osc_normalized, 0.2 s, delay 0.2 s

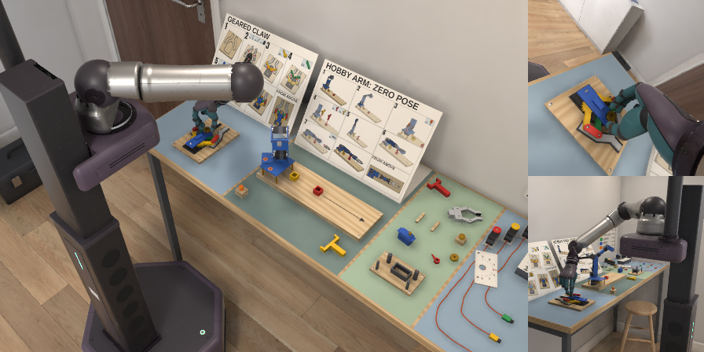R 431 76 60, 0 0 -100, -32 95 0, 25, tips 15 27 125, 24 66 126, 6 67 126, -10 40 66, -22 40 59. Base. Camera -442 -1038 1248, 50 49 -72, 68 -74 -3

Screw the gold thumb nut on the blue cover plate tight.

[0.001, -0.001, -0.009, 0.000, 0.000, 0.000, 0.48, 0.000, 0.000, 0.000, 0.000, 0.000, 0.000, 0.000, 0.000, 0.000, 0.000, 0.000, 0.000, 0.000, 0.000, 0.000, 0.000, 0.000, 0.000]
